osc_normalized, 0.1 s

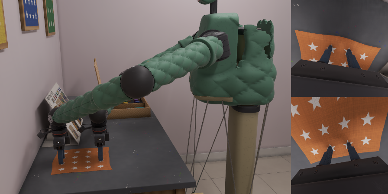R 619 401 14, 0 0 -100, 24 -97 0, 46. L 795 446 13, 1 -1 -100, 24 -97 1, 46. Base. Camera 280 1697 635, 9 -97 -24, -100 -9 -1

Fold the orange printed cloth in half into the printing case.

[-0.003, 0.000, -0.015, 0.000, 0.000, 0.000, 0.16, 0.000, 0.000, 0.000, 0.000, 0.000, 0.000, 0.17, 0.000, 0.000, 0.000]
